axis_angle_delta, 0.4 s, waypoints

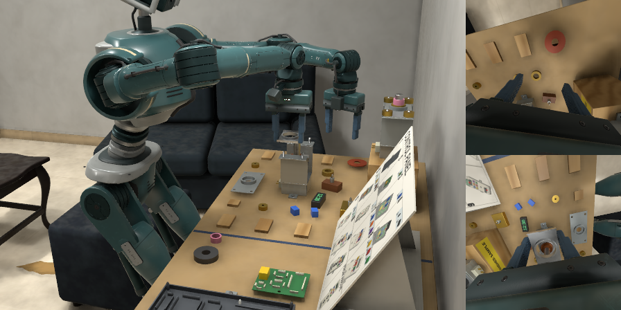R 455 -102 187, 0 0 -100, -100 1 0, 53. L 571 135 130, -1 0 -100, 89 -45 -1, 79. Base. Camera 686 -1379 649, -27 89 -37, 96 28 -3

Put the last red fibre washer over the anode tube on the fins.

right position: 0.8 6.1 -1.3; rotation: 0.72 -0.69 0.13 0.3; gripper: 4.3
left position: 4.5 5.7 -6.6; rotation: 0.00 0.02 -1.00 11.6; gripper: 8.3
base: 0.0 0.0 0.0
